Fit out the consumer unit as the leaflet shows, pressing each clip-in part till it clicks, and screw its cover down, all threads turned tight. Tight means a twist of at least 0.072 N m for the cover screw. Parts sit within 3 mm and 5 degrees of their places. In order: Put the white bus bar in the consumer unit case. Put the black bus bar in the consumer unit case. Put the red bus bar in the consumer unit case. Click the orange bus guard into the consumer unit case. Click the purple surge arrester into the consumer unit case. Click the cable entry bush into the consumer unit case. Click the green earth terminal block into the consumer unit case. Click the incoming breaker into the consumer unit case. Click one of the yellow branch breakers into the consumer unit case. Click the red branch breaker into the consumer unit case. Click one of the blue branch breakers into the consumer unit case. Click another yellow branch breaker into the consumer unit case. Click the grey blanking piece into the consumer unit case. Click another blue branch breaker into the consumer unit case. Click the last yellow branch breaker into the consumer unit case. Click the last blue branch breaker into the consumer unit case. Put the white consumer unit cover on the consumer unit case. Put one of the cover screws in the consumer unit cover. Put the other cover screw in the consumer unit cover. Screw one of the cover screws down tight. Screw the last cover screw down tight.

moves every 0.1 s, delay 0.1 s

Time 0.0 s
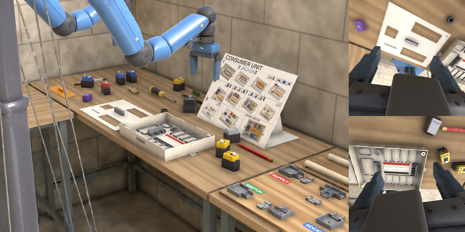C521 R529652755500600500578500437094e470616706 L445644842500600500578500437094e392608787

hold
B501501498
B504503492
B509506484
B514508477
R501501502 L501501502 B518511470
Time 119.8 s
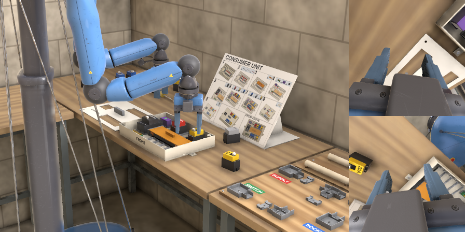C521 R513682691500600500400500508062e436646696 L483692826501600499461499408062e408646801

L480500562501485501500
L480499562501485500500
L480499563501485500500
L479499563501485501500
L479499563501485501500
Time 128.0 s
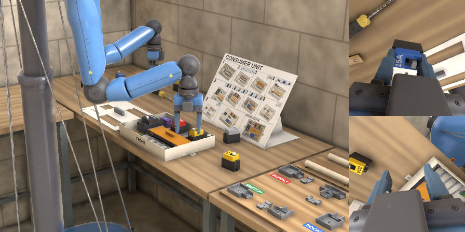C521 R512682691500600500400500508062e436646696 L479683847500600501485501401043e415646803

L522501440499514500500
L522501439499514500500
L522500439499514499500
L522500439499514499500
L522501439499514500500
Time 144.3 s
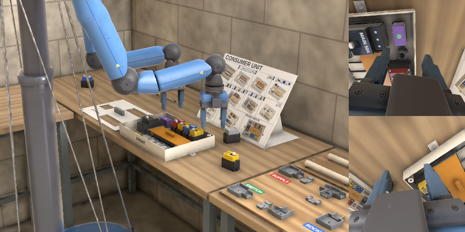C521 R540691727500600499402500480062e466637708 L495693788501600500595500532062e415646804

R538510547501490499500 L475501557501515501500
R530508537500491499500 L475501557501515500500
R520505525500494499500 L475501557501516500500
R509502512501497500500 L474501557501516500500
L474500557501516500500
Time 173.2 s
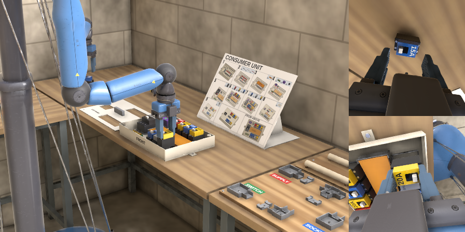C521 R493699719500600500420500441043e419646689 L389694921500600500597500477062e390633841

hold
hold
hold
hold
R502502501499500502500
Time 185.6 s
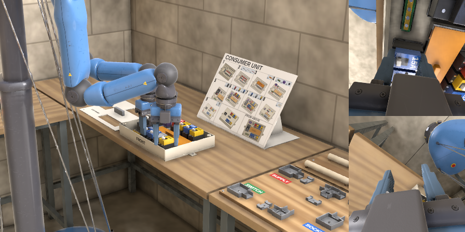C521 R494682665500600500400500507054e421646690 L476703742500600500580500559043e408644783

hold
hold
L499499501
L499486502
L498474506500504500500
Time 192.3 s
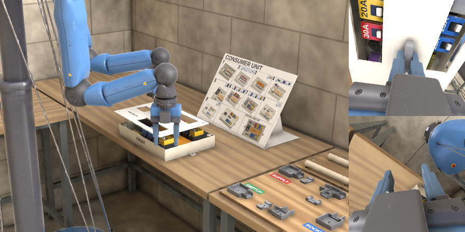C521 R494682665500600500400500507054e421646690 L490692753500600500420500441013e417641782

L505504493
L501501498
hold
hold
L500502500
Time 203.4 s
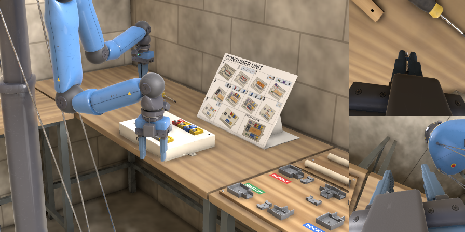C521 R485682637500600500403500523054e417646674 L466689867500600500582500442008e419642801

L529501441500515500500
L529501440499515500500
L530501441499514500500
L530501442499514500500
L530501441499514500500
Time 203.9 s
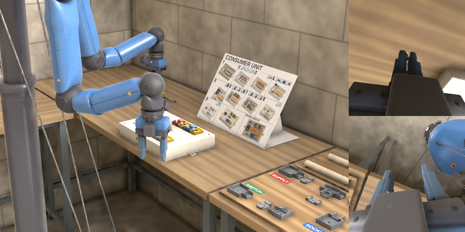C521 R485682637500600500403500523054e417646674 L483689835500600501563501422008e418644790

L530500441499514500500
L529500441499515499500
L529501441499515499500
L530501441499514500500
L531500441499514500500
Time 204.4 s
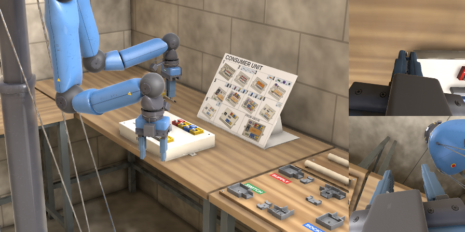C521 R485682637500600500403500523054e417646674 L499689802500600501540501408008e424644785

L531500440499515500500
L530500440500515500500
L530500441500514499500
L530500441499514499500
L530500441499514500500
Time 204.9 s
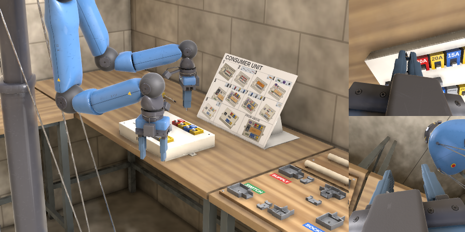C521 R485682637500600500403500523054e417646674 L516689770500600501514501401008e439639777

L530501441499514500500
L529503442499514500500
L526505446500513500500
L520510459500510499500
L511516477499505499500
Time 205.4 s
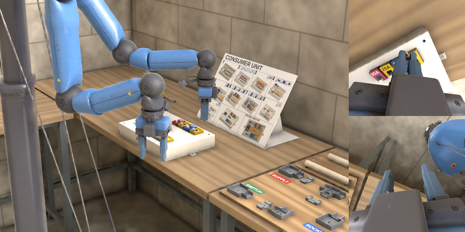C521 R485682637500600500403500523054e417646674 L531691740499600501488501401008e457627763

L504515491
L501508498
hold
L500500500500501500500
hold
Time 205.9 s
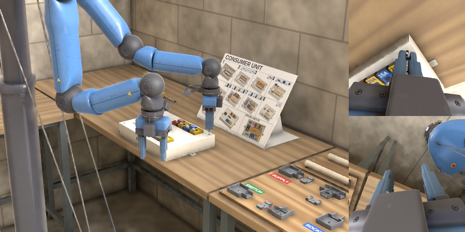C521 R485682638500600500403500523054e417646674 L533696736500600500486500401008e459625762

hold
hold
L499501500
L499503500
L499503500
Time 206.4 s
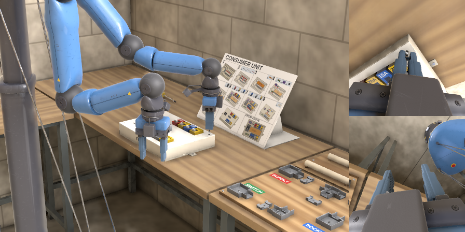C521 R485682637500600500403500523054e417646674 L533697736500600500485500401008e459625762

hold
hold
hold
L500502500
L500504500
L500504500
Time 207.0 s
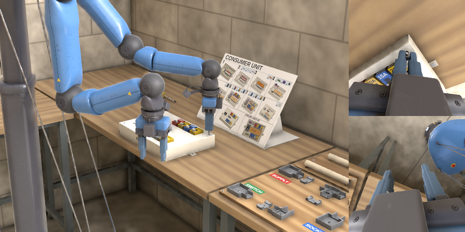C521 R485682637500600500403500523054e417646674 L533698736500600500485500401008e459625762

L500504500
L500506501
L499508501
L499505500
hold
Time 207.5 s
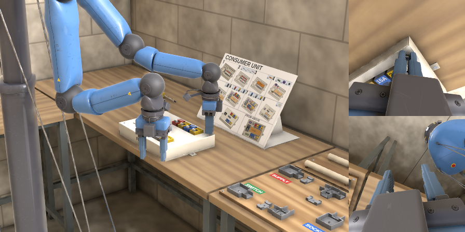C521 R485682637500600500403500523054e417646674 L533701736500600500485500401008e460624762

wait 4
L499500499
hold
hold
R500500500500500500462 L499500500500500500510
L499500500500500500508
hold
R499499500
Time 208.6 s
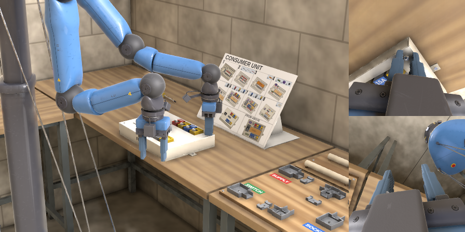C521 R485682637500600500403500523054e417646674 L533702736500600500485500401018e459624762

L500499500
hold
R500500500
hold
R500500501500499500500 L500498500
R503500506500491500500 L498488504500499500500
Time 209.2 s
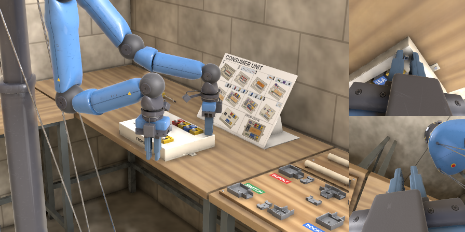C521 R485682637500600500403500523016e417646674 L533701736500600500485500401016e460624762

R506501513500481500500 L495480508500498500500
R509502520500472500500 L496486507
R511502524500467500500
R508501516500478500500
hold
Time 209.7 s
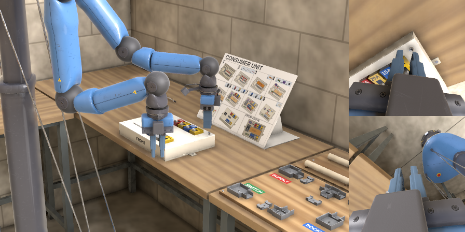C521 R489683647500600500402500479016e417646674 L532696738500600500487500401016e457627763

R500500500501499500500
hold
hold
hold
R500500500
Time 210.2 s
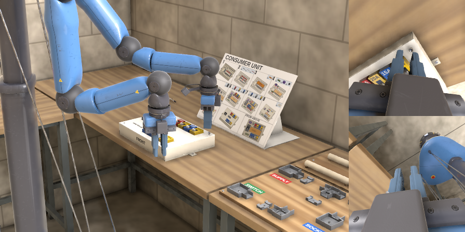C521 R489683647500600500403500477016e417646674 L532696738500600500487500401016e457627763

R501500499
L501500500
hold
hold
hold
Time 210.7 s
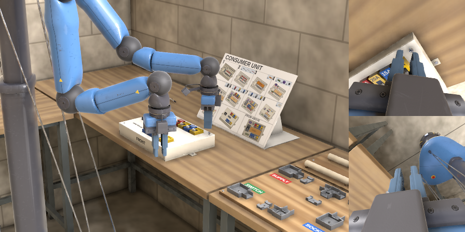C521 R490683647500600500403500477016e418646674 L532696738500600500487500401016e457627763

R506501514500480500500 L488496524500495500506
R514503528500459499500 L476492548500489500500
R516503534500453499500 L470495558500487500500
R515502534500453500500 L470498560500487500500
R516503533500452500500 L470499560500486500500
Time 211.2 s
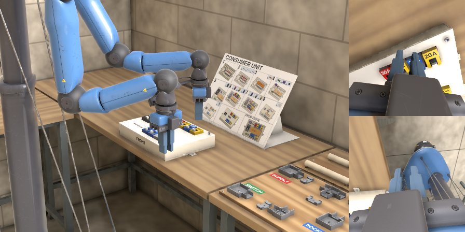C521 R496685660500600500439500421016e420646673 L520693761500600500505500400022e442638775

R516504532500452500500 L470500559500486500500
R516504532500453500500 L470500558501486501500
R516504532501453500500 L470500558501487501500
R516503532501453500500 L471500559500487500500
R516503533500453500500 L471500560500486500500
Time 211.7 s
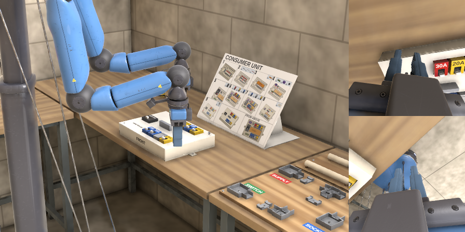C521 R505687678499600500526500403016e427645675 L504693794500600499530499405022e425643784

R516503533500453500500 L470500559501486500500
R516503532501453500500 L470500559501487501500
R516503532501453500500 L470500559501487501500
R516503532501453499500 L471500559501486500500
R516503532501452499500 L471500559501486500500
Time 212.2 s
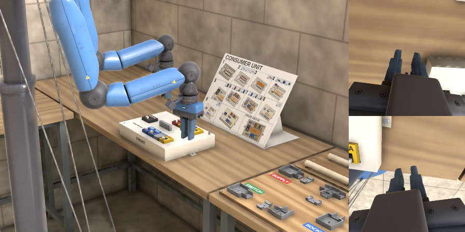C521 R514689697500600500592500462016e438643679 L487693826500600500554499416022e417645789

R516503532500453500500 L471500559500487500500
R516503533500453500500 L471500560500487501500
R516503533500453500500 L470500560501486501500
R516503532500453500500 L470500559501486500500
R516503532501452500500 L471499559501487500500
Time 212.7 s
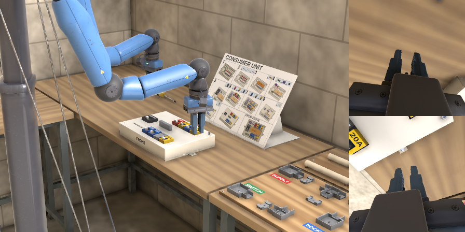C521 R523691715499600499586501550016e449639687 L471694859500600499574499433022e419643799

R516504532501452500500 L471499560501487501500
R516504532501453499500 L470500560501486501500
R516505532501454499500 L470500560501486500500
R514506530500457500500 L471502559501487500500
R509510520500469500500 L472508557501489500500
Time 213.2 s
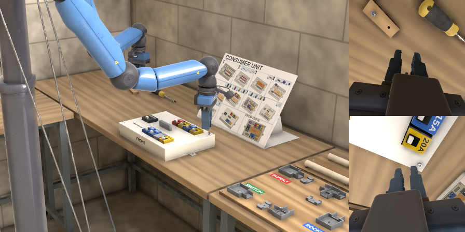C521 R532694733499600499515501599016e461631697 L454694891500600500589500453022e421636819

R505513510500482499500 L475515551501491500500
R502509503501492499500 L484520532501494500500
L493521513
R500500498500500500500 L498513503
hold
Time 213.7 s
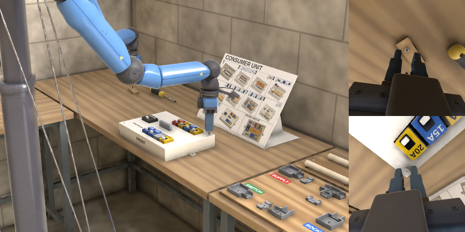C521 R533698736500600500498500600016e463629699 L447704906500600500592500462022e421629832

R500499500
hold
hold
hold
L500507500
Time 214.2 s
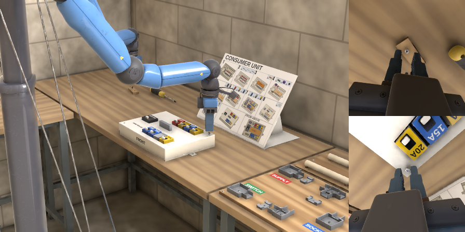C521 R533698736500600499499501600016e463629699 L447704906500600500592500462022e421629832

L500514500
L500515500
L500512500
L500506500
L500501500
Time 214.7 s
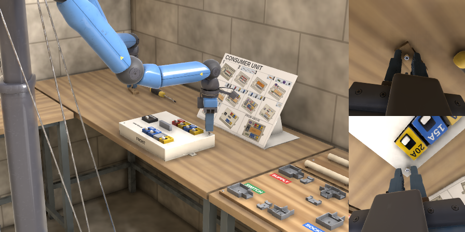C521 R533698736500600499499501600016e463629699 L447710906500600500592500462022e422627834

hold
hold
L500500500500500500478
L500500500
hold
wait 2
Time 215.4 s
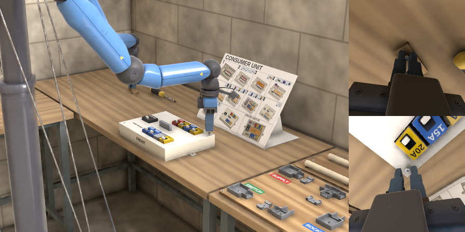C521 R533698736500600499499501600016e463629699 L447710906500600500592500462008e422627834

hold
L500499500
L500498500
L500492500
L500481500
L502471493499499500500
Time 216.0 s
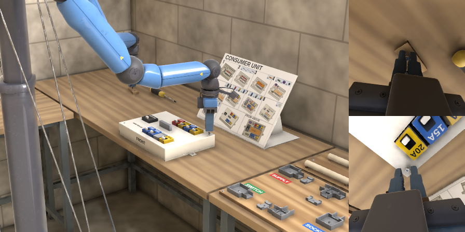C521 R533698736500600499499501600016e463629699 L447706906500600501592500462008e422628832

L505463478499497500500
L509467463500494500500
L513481449500490500500
L516493441499487500500
L516499440499486500500
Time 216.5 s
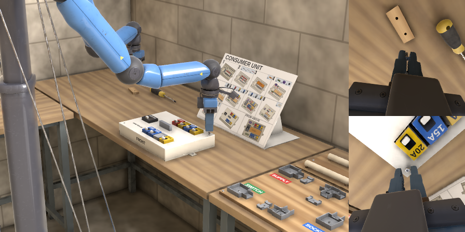C521 R533698736500600499499501600016e463629699 L453693885500600501597500476008e419639812

L516500440499485500500
L516501439499485500500
L515501440499486500500
L514501439499486500500
L512501439499486500500
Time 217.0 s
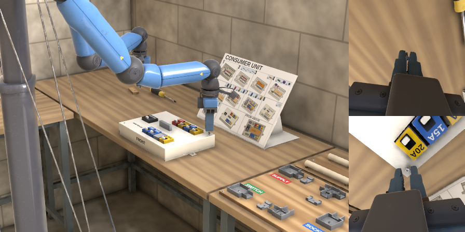C521 R533698736500600499499501600016e463629699 L462693852500600500600500503008e411645790

L508501439500486500500
L502501438500486499500
L497500438499485499500
L492500438499485500500
L489501439499486500500
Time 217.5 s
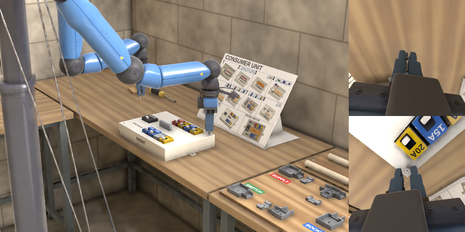C521 R533698736500600499499501600016e463629699 L462692818500600501595500530008e395645776

L487501439499486500500
L486501439499486500500
L486501439499486499500
L486501440499486499500
L487501442499486500500
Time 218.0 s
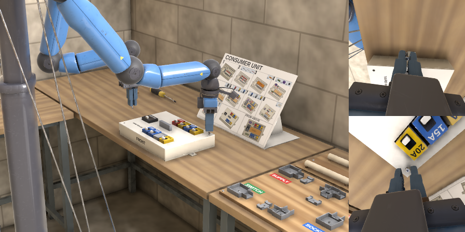C521 R533698736500600499499501600016e463629699 L455693784500600501584499554008e375641780

L487502445499487500500
L490505456498489500500
L494510472498492500500
L497509486499496500500
L498505495
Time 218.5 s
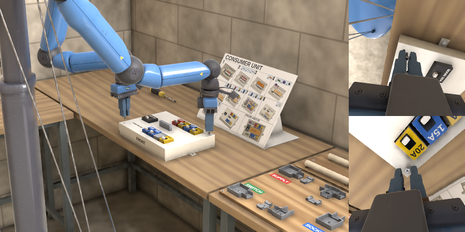C521 R533698736500600499499501600016e463629699 L451696765500600500574500568008e375641791

hold
hold
hold
L500502499
L500503499
hold
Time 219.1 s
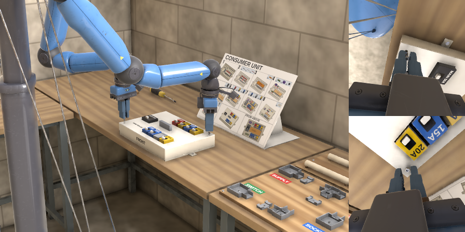C521 R533698736500600499499501600016e463629699 L451697764500600500574500568008e375641792

L499501500
hold
hold
L500502500
L500504500
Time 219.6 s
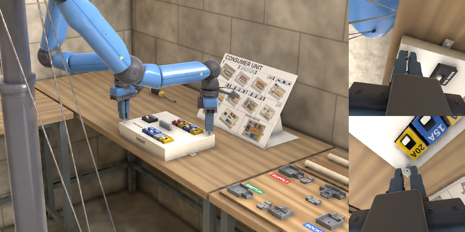C521 R533698736500600499499501600016e463629699 L450697764500600500574500568008e375641792

L500504500
L500503500
L500506501
L500508501
L499505500
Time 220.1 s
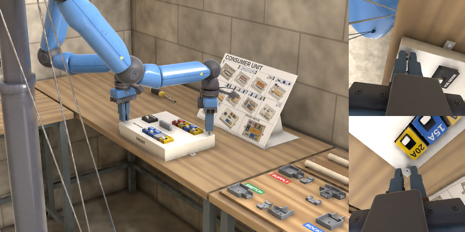C521 R533698736500600499499501600016e463629699 L450700765500600500574500568008e375641792

hold
L500500500
hold
R499501500
R499505500
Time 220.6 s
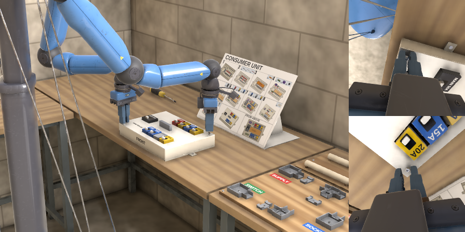C521 R533698736500600499499501600016e463629699 L450701764500600500574500568008e375641792

R500508501 L500500500
R500507501
R500506500
hold
hold
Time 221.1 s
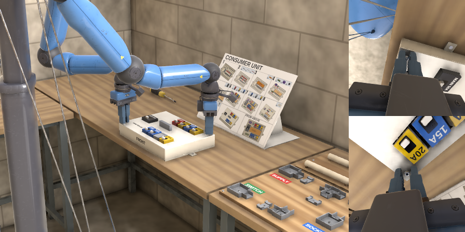C521 R533701736500600499499501600016e463629699 L450701764500600500574500568008e375641792

hold
R500500500501500500484
hold
hold
hold
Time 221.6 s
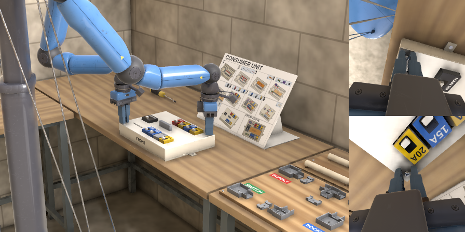C521 R533701736500600500499500600009e463629699 L450701764500600500574500568008e375641792

hold
hold
R500500500500513500500 L500500500501513501500
R500500500500537500500 L500500500501536500500
R500500500499553500500 L500500500500552500500
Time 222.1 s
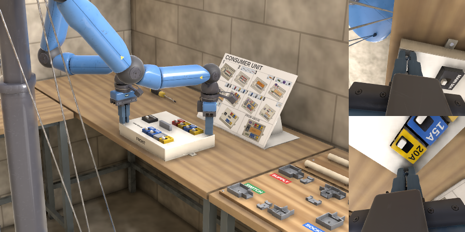C521 R533701736500600500525500597008e463629699 L450701765500600501589500546008e375641792

R500500500499557500500 L500500500500557500500
R500500500500557500500 L499500499500558500500
R499500500500557500500 L499500499500558501500
R499500500500558500500 L499500499500558501500
R499500500500558500500 L499500499500558500500
